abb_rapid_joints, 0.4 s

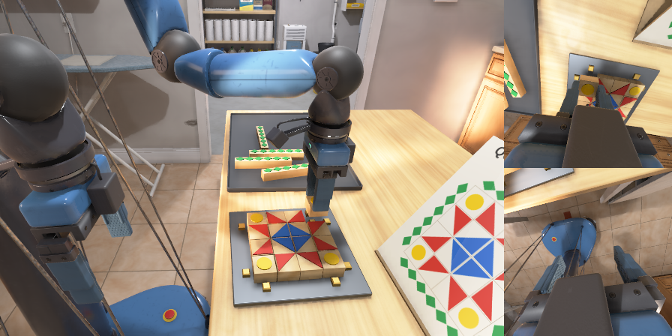R joints 10 -49 144 1 -89 -10, 171 -228 108, 10 0 -99, 0 -100 0, 94. L joints -34 20 79 0 -99 39, 479 -53 71, 0 0 -100, 8 -100 0, 34. Torso joints 802. Base. Camera 348 -501 406, 2 85 -52, 100 -2 1
T_ROB_R: MoveAbsJ [10.3,-49.2,144.0,1.1,-89.1,-10.3], vmax, fine, tool0;
T_ROB_R: g_MoveTo 94.0;
T_ROB_L: MoveAbsJ [-33.9,20.4,78.9,0.1,-99.2,38.5], vmax, fine, tool0;
T_ROB_L: g_MoveTo 33.8;
Set_torso [802.1];
Set_base [0.0,0.0,0.0];

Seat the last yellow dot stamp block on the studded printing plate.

T_ROB_R: MoveAbsJ [10.4,-49.2,144.0,1.1,-89.1,-10.4], vmax, fine, tool0;
T_ROB_L: MoveAbsJ [-34.2,20.3,76.8,0.1,-96.9,38.7], vmax, fine, tool0;
T_ROB_L: g_MoveTo 21.8;
Set_base [-0.1,-0.1,0.0];
